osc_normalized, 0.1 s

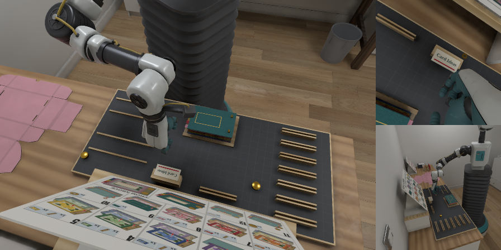R 345 -425 105, -17 56 -81, 36 -73 -58, 17, tips 17 24 106, 17 67 108, 6 44 74, -10 40 66, -21 39 60. Base. Camera 648 -627 725, -40 35 -85, 69 73 -3

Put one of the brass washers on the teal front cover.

[0.020, -0.033, -0.012, -0.073, -0.027, 0.077, 0.76, 0.000, 0.003, -0.006, 0.007, -0.027, -0.012, 0.000, 0.000, 0.000, 0.000, 0.000, 0.000, -0.002, 0.000, -0.007, 0.000, 0.000, 0.000]
